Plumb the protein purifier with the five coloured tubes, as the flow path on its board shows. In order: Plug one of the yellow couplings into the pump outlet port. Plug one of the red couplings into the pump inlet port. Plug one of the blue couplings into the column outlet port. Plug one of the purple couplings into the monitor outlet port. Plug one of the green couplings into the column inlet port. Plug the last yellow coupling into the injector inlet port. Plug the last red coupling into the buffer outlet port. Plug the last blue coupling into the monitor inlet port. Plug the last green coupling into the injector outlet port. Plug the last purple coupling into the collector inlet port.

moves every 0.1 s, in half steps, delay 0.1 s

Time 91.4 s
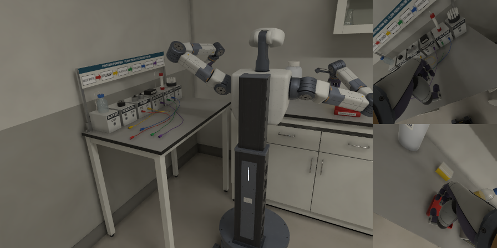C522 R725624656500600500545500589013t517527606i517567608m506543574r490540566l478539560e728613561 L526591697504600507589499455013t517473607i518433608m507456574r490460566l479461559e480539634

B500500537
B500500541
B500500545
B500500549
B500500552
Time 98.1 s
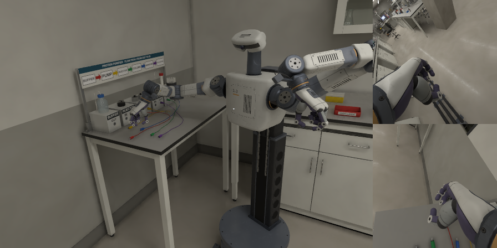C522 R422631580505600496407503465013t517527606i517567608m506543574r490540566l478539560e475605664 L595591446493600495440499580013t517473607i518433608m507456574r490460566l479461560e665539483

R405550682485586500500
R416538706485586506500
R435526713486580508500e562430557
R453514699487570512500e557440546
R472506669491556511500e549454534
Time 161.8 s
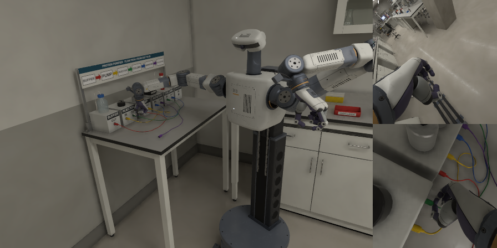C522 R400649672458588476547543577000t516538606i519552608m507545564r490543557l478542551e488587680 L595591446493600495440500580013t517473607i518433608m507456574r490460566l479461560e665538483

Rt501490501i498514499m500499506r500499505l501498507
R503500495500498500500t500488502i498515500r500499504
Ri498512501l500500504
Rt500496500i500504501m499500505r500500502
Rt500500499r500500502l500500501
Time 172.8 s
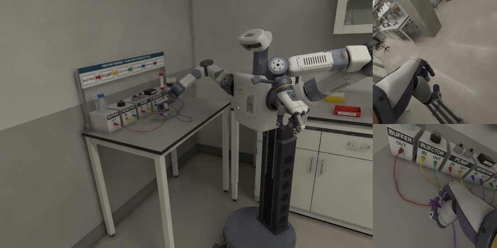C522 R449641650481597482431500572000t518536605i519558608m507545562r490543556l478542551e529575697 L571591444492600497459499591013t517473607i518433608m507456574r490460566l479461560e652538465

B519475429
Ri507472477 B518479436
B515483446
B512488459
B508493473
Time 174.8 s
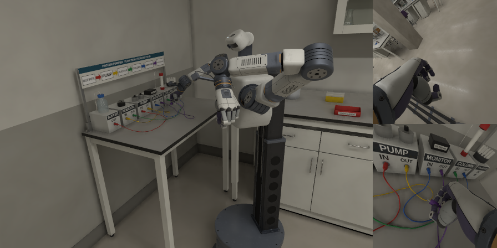C522 R463640707477597489456499590000t518536605i518558608m507545562r490543556l478542551e558569719 L524591464491600499485499599013t517473607i518433608m507456574r490460566l479461560e603538463

R541498628509544502500
R541498628509546502500e519486494
R541498628508548500500e514494498
R541496628508548500500t503525482i507472476e506502500
R541498628508546500500
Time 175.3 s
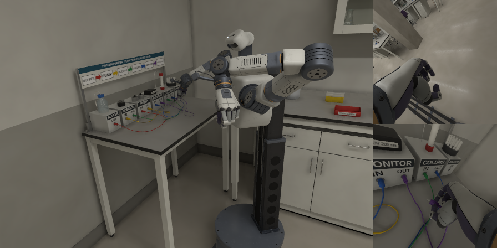C522 R473640738475597504491494599000t518536605i518558608m507545562r490543556l478542551e564563718 L524591464491600499485499599013t517473607i518433608m507456574r490460566l479461560e603538463

R542498630508546498500
R539500628508546498500
R539502628509548495500
R539512626509546495500
R538524622507546496500
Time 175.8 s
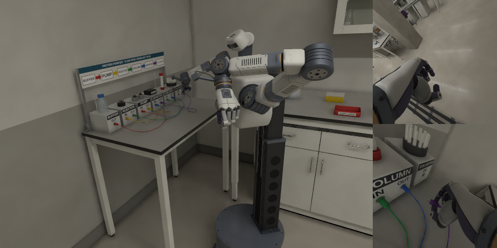C522 R483640769481596519529487595000t518536606i518558608m507545562r490543556l478542551e561565718 L524591464491600499485499599013t517473607i518433608m507456574r490460566l479461560e603538463

R533536607508538498500
R527544586506528498500
R518540561504516499500
R511528538
R506514519502502499500
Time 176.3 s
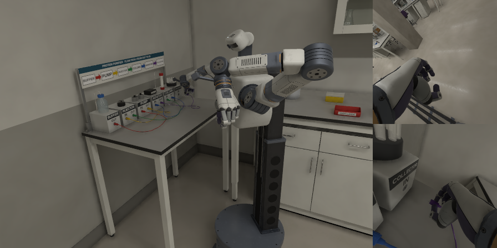C522 R490648792489596526551483584000t518536606i518558608m507545562r490543556l478542551e551574720 L524591464491600499485499599013t517473607i518433608m507456574r490460566l479461560e603538463

hold
hold
hold
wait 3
R494500502
R488500508500498500500
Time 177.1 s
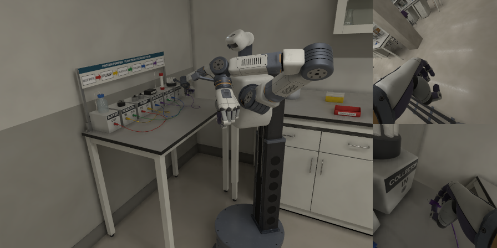C522 R491649793489596527551483584000t518536606i518558608m507545562r490543556l478542551e550576721 L524591464491600499485500599013t517473607i518433608m507456574r490460566l479461560e603538463

R475500515500496500500
R463500523499492498500
R454500528499492498500
R451502531499492498500
R458500527
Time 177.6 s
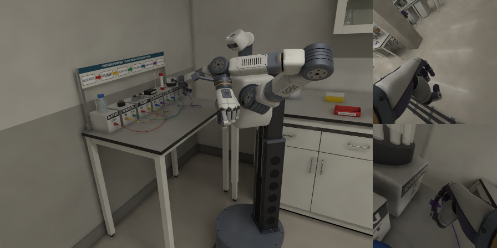C522 R484649797489596526548483586000t518536606i518558608m507545562r490543556l478542551e545582721 L524591464491600499485499599013t517473607i518433608m507456574r490460566l479461560e603538463

R466500520
R479500512
R486500508
R489500505502502501500
R488500503501506502500
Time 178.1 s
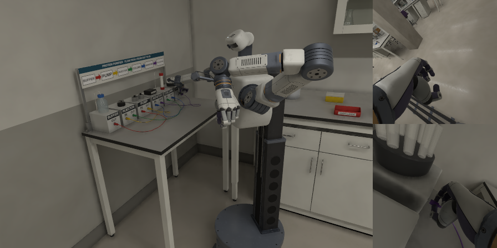C522 R477650802489596525546483587000t518536606i518558608m507545562r490543556l478542551e538591720 L524591464491600499485499599013t517473607i518433608m507456574r490460566l479461560e603538463

R487500504501510502500
R484502503501512502500
R480502502503514503500t503525483i507472475
R478504502503516503500
R474506505501512502500
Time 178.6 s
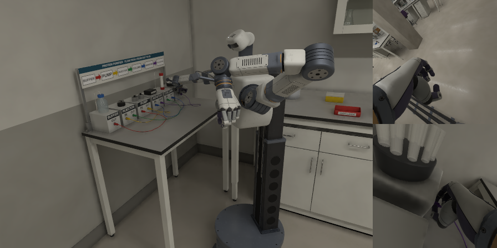C522 R475649802490596527553482583000t516537605i518558608m507545562r490543556l478542551e532596718 L524591463491600499485499599013t517473607i518433608m507456574r490460566l479461560e603538463

R474506505501508502500
R473506501t507525481i507472478
R477508498
R479510498
R480510502
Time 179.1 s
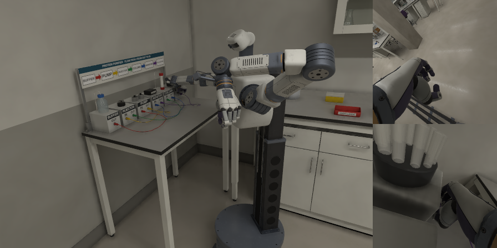C522 R474649803491595529560482578000t512538605i518559608m507545562r490543556l478542551e526599715 L525591463491600499485499599013t517473607i518433608m507456574r490460566l479461560e603538463

R480510502
hold
hold
R488508503497484497500t507519487i505477484
R497508505497474497500t503507496i502491496
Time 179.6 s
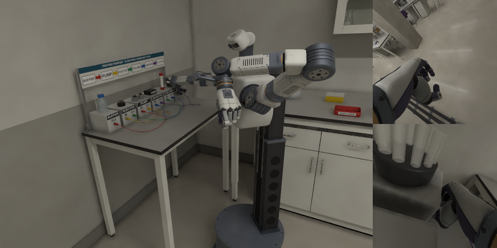C522 R474649803490595529560482578000t512538604i518559608m507545562r490543556l478542551e525599715 L525591463491600499485499599013t517473607i518433608m507456574r490460566l479461560e603538463

R499506502496472495500t500499500i500501500
R498506499497480497500t499497500i499503500
Rt500495500i499505500
R499504498t503493502i499505499m500499505r500498504l501498503
Rt505494502m500498507l500499503
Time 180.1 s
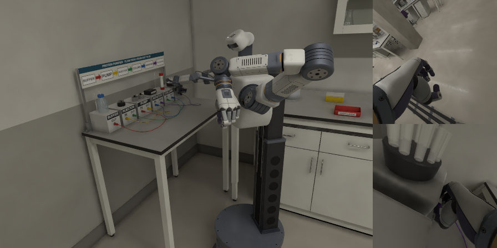C522 R474650803488596526546482587004t511534605i518562608m507545562r490543556l478542551e533594718 L524591464491600499484499599013t517473607i518433608m507456574r490460566l479461560e603538463

R506498498t504497501i500501500m500499508r500498507l500499504
R513498494t503500500m500500506r500499504l500499502
R521500488i500499500m500500505r500500504l501498504
R525502486i500499500r500500502l501499504
R523502487r500500502
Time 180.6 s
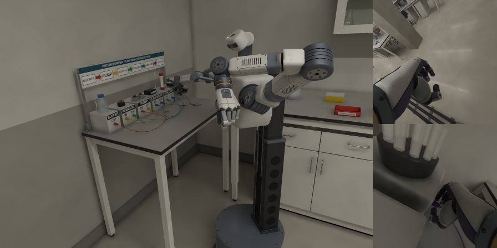C522 R476650802488596526546482587010t517529606i518565608m507543572r490541563l478540556e536592719 L524591464491600499485500599013t517473607i518433608m507456574r490460566l479461560e603538463

R514500492r500500502l500500502
hold
Rr500499501
hold
hold
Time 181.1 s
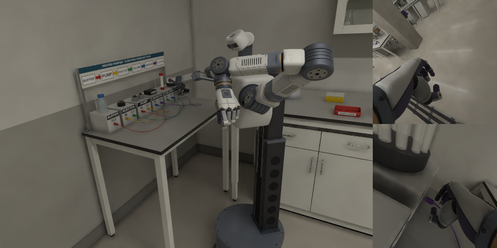C522 R479650800489596526546482587009t517530606i518565608m507543574r490541566l478539560e540588720 L524591464491600499485499599013t517473607i518433608m507456574r490460566l479461560e603538463

Rt500505500i500495500
R502500499
Ri501495500
R502500501i501495500
Ri500495500
